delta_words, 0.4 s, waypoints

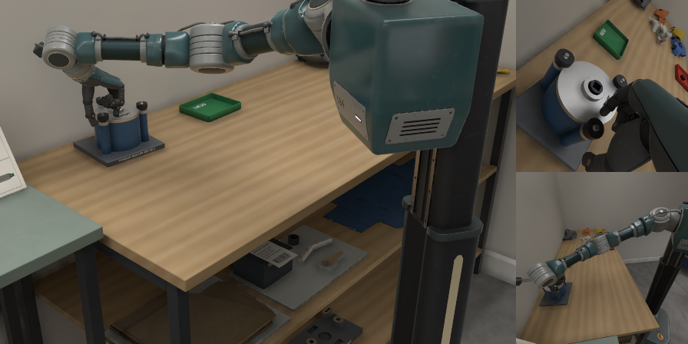R -358 616 1503, 3 100 0, 61 -2 79, 35, tips 15 12 124, 15 81 126, 6 43 74, -10 40 66, -21 39 59. Base. Camera 731, 0 45 89, 100 -1 0

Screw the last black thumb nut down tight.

R left 4 up 23 away 2 tipleft 1 close 1t500500500i500499500m500500499r500500500l500500500 B500500500
